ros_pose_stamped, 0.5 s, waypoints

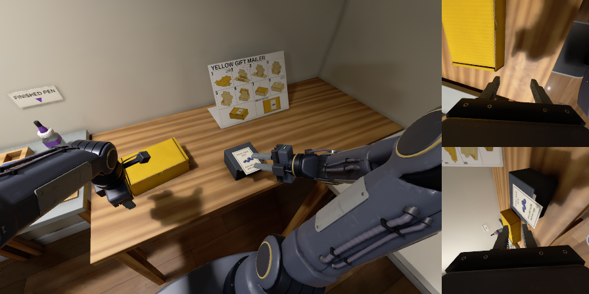R 356 -318 134, 76 46 -46, -48 -8 -88, 28. L 419 98 124, 20 2 -98, -97 -10 -20, 66. Base. Camera 44 -35 634, 62 -29 -73, -43 -90 0
right_pose: {position: {x: 0.3564, y: -0.3180, z: 0.1341}, orientation: {x: -0.705, y: 0.482, z: -0.214, w: 0.475}}
right_gripper: {position: 0.0282}
left_pose: {position: {x: 0.4190, y: 0.0977, z: 0.1242}, orientation: {x: -0.740, y: 0.665, z: -0.068, w: 0.076}}
left_gripper: {position: 0.0664}
base: {forward: 0.0000, left: 0.0000, turn_left: 0.000}

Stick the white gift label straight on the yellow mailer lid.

right_pose: {position: {x: 0.3107, y: -0.3376, z: 0.1341}, orientation: {x: -0.664, y: 0.490, z: -0.240, w: 0.512}}
left_pose: {position: {x: 0.4187, y: 0.0977, z: 0.1243}, orientation: {x: -0.740, y: 0.665, z: -0.069, w: 0.076}}
base: {forward: 0.0001, left: -0.0001, turn_left: 0.000}
